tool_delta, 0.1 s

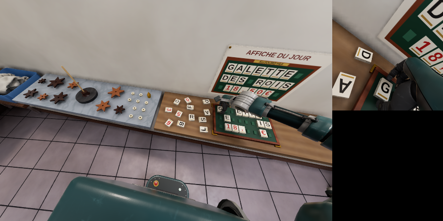R 333 554 394, 0 100 0, 21 0 98, 29, tips 15 16 124, 15 77 125, 6 44 67, -10 41 59, -22 41 52. Base. Camera 1466, 0 82 57, 100 0 0

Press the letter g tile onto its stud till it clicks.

R500504485498501499504t500498500i500503500m500500506r500500503l501499505 B500500500
